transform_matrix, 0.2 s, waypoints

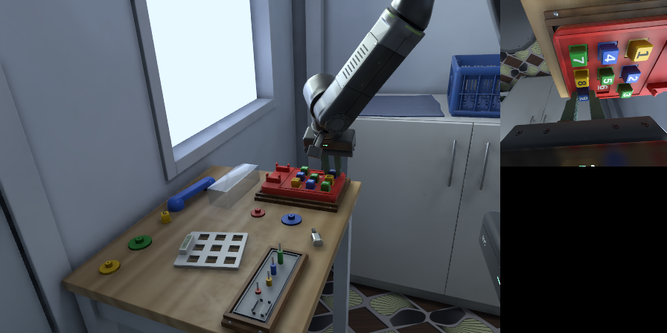R 489 -183 53, -3 -39 -92, 100 -8 0, 18. Camera 372 647 430, 35 -85 -39, -94 -34 -8
matrix: 0.077 0.997 -0.031 0.489 0.917 -0.083 -0.391 -0.183 -0.392 0.002 -0.920 0.053; gripper: 0.018

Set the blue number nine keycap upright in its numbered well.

matrix: 0.077 0.996 -0.032 0.489 0.917 -0.084 -0.389 -0.183 -0.390 0.001 -0.921 0.053; gripper: 0.025
